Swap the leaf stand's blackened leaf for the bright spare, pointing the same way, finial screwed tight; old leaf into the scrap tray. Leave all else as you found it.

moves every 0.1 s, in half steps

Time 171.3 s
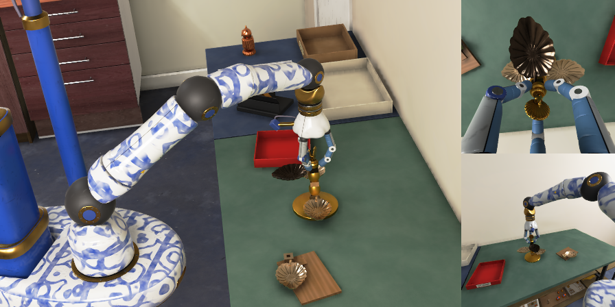C533 R527760632499600501555500584026t500480647i518511647m481510647e466681581

R500504500500428500500t500509495i489493494m514493493
R500504500500408500500
R500504500500398500500t500510495i488492494m514493493
R500504500500392500500t500511495i487492493m515493492
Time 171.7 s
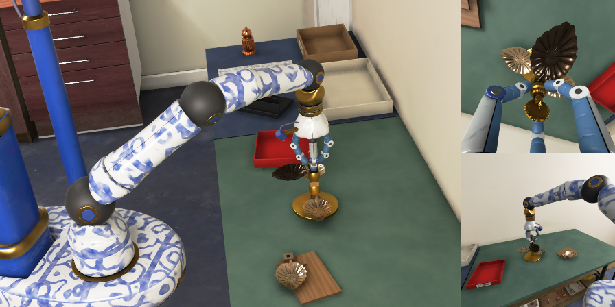C533 R528760632499600501492499600022t500481646i517510645m483509646e468683578

R500504500500392500500i486492493m516493492
R500504500500392500500
R500504500500390500500t500511495
R499504498500392500500
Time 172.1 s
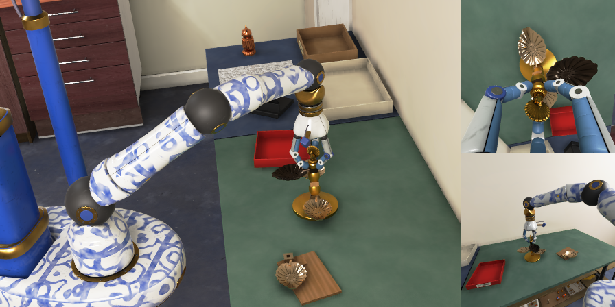C533 R528760632499600501428499570022t500481646i517510645m484509646e471687574

R499504498500390500500
R500504500499392498500
R500504500499392498500
R499504498500390500500
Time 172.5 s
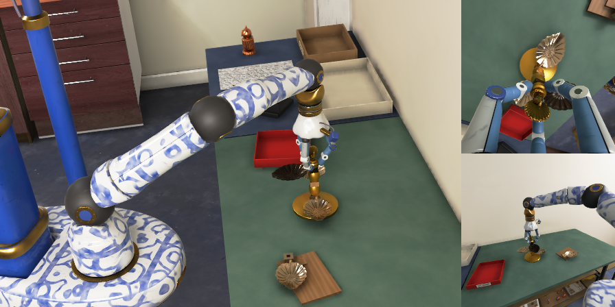C533 R527760632500600500401500484022t500481646i517510645m484509646e473690572

R499504498500390500500
R500504500500390500500
R500504500500392500500
R500504500500392500500e510522488
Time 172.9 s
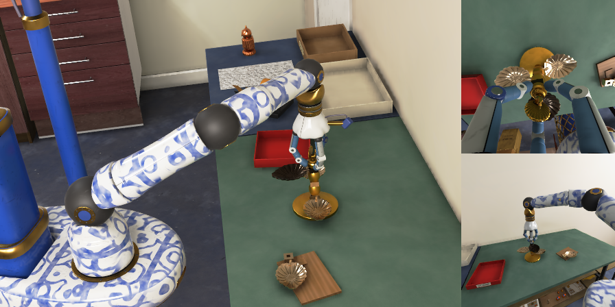C533 R527760632499600501445500416022t500481646i517510645m484509646e475693569

R500504500500390500500
R502504499500392500500
R502504499500392500500
R500504500500390500500
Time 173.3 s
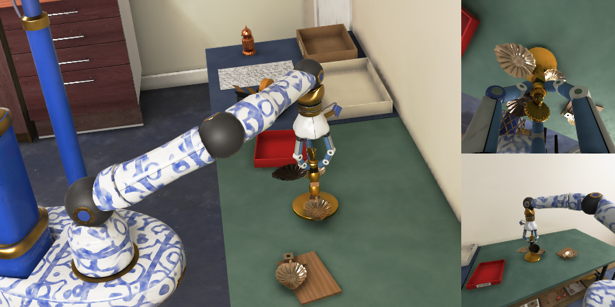C533 R527760632499600501524501403022t500481646i517510645m483509646e477698568

R500504500500390500500
R500504500500392500500
R500504500500390500500
R500504500500390500500
